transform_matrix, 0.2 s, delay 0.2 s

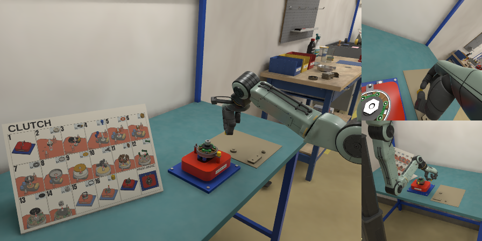R 569 72 129, 3 -2 -100, 89 -46 4, 1, tips 23 40 129, 25 67 131, 8 54 76, -13 52 67. Base. Camera -202 694 587, 81 -44 -39, -46 -89 3
matrix: 0.464 0.885 0.033 0.569 0.886 -0.463 -0.023 0.072 -0.005 0.040 -0.999 0.129; gripper: 0.001; thumb: 0.023 0.040 0.129; index: 0.025 0.067 0.131; middle: 0.008 0.054 0.076; ring: -0.013 0.052 0.067
base: 0.000 0.000 0.000

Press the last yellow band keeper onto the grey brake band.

matrix: 0.674 0.739 0.020 0.580 0.739 -0.673 -0.024 0.162 -0.004 0.031 -1.000 0.151; gripper: 0.000; thumb: 0.023 0.047 0.126; index: 0.026 0.061 0.128; middle: 0.008 0.053 0.077
